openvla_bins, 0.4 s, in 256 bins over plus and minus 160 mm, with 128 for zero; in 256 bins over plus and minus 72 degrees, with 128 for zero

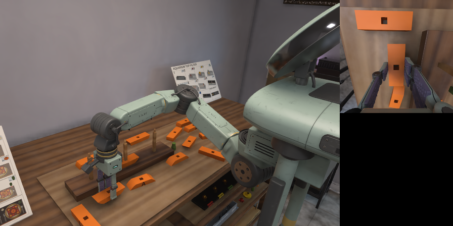R -206 262 844, -6 91 41, -72 -32 61, 37. Base. Camera 654, 6 -91 -41

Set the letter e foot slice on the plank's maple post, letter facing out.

152 53 139 125 183 152 60 128 128 128
